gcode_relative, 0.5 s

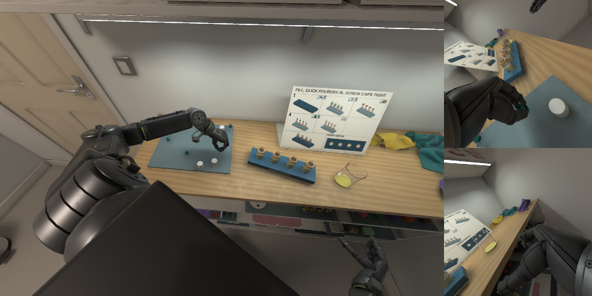R 411 -271 919, 77 54 -34, 57 -82 0, 81, tips 13 -10 103, 18 89 104, 4 90 105, -11 90 102, -24 88 86. L 456 303 917, 0 0 -100, -54 84 0, 7, tips 13 -28 105, 20 -46 105, 5 -50 106, -8 -34 51, -18 -33 46. Base. Head 36 52. Camera 112 45 1473, 50 36 -79, 59 -81 0

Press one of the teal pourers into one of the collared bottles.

T2 G91 G1 X16.1 Y-111.1 Z27.6 A0.0 B0.0 C0.0 S0.0
T2 M100 (thumb) -0.6 -1.0 0.1
T2 M100 (index) 0.0 1.6 -0.6
T2 M100 (little) 0.0 -1.0 0.0
